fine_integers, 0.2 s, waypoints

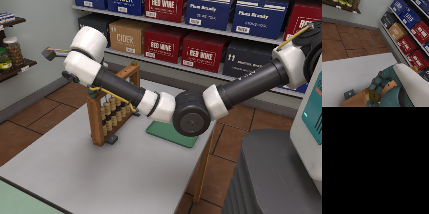R 601 -284 229, 1 0 -100, 29 -96 0, 18, tips 15 30 124, 24 63 125, 7 64 126, -10 41 57, -22 41 52. Base. Camera 340 381 650, 4 -82 -57, -100 -8 4
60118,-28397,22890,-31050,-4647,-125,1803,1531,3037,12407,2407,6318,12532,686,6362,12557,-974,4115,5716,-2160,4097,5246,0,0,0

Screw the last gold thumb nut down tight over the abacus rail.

60134,-28298,22901,-31238,-2876,23,340,1731,4137,12107,2276,5647,12339,634,5491,12242,-980,4131,5675,-2158,4185,5068,-3,5,0
